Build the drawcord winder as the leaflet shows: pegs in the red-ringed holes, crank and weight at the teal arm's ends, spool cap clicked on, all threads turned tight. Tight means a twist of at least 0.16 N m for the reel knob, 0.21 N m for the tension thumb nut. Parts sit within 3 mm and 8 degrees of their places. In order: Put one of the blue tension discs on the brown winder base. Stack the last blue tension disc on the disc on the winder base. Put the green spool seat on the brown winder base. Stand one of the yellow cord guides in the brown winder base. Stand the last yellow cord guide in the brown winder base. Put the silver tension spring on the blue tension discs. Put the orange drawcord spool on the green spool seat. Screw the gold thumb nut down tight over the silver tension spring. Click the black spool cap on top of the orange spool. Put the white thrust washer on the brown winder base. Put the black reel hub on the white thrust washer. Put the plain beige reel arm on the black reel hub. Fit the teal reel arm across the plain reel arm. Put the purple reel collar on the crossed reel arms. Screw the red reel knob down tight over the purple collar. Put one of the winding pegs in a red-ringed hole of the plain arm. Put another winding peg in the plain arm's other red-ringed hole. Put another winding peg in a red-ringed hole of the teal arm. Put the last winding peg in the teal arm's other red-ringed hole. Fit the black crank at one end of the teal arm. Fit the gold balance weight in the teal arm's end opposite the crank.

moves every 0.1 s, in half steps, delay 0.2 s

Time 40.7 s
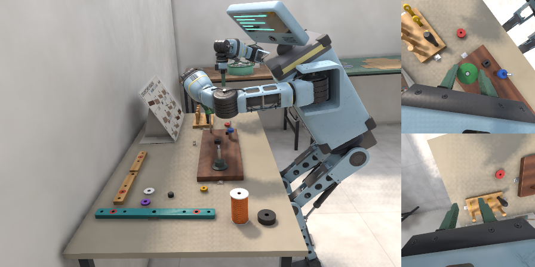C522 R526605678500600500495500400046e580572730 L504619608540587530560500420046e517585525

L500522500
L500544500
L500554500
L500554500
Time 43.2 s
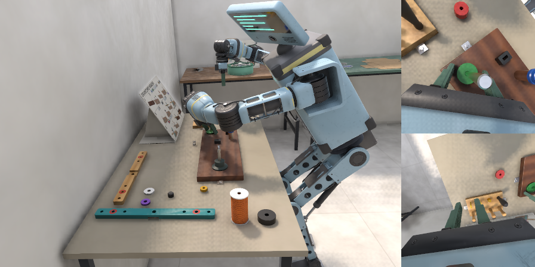C522 R525606677500600500495500400030e579572730 L504646608540587530560500420062e520598525

R431578476 L500394497
R427592475 L499382489499502502500e491434492
R431600476 L501382474497502503500
R446602481502498501500 L504390451496502505500
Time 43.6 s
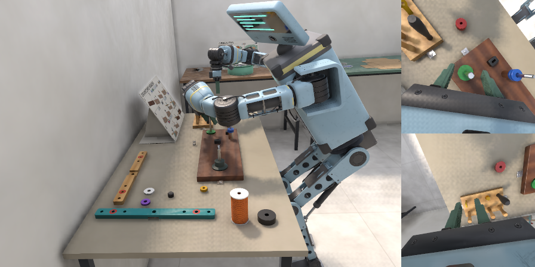C522 R513620673500600500495500400030e568577725 L504626608539587530560500420062e518587523

R460602485e470534480 L507402433494504508500
R476582491 L509420411491504511500
R490556497 L511438394490506512500e513458422
R497532500 L511456384490506512500e522470409
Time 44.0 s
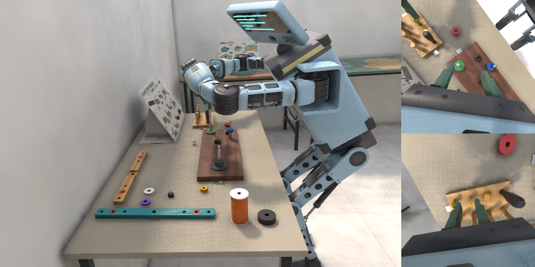C522 R503642668501600501496501400030e561585720 L505603595535590525558501418062e518575513

R500516500 L513474378490506515500e532462399
L513488375490508515500e542466394
R500500500 L512496374490508515500e550476396
L512508374488508514500e559482398
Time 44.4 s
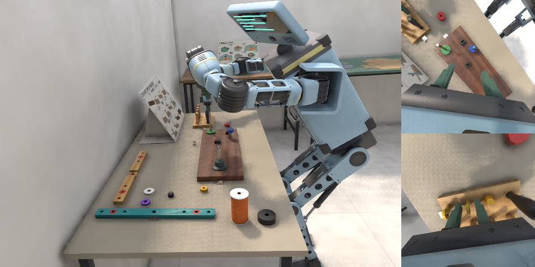C522 R502649668500600500496500400030e560587719 L508594570525595517554501416062e525567491

L513514373489506517500e565492403
L513520373489506517500e571510406
L512522377490508515500e574514418
L511524384490508515500e578518422
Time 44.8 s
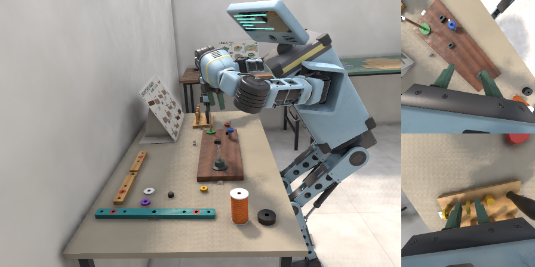C522 R502649668500600500496500400030e561586719 L512597542513599509550501414062e540566469

L512528392491506514500e581520432
L508522413493504512500
L507520438494502508500
L503510469
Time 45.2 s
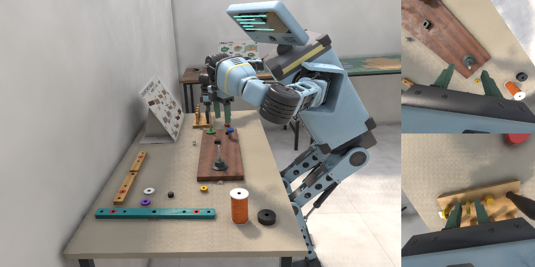C522 R502648668500600500496500400030e561587720 L515602517502600502546500411062e557570455

hold
L498500499500500500500
hold
R500500500500500500470
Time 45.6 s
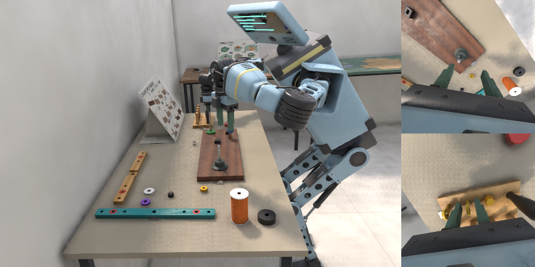C522 R502648668500600500496500400030e561587720 L515604511500600500545500411062e561571453

hold
hold
hold
R500498500
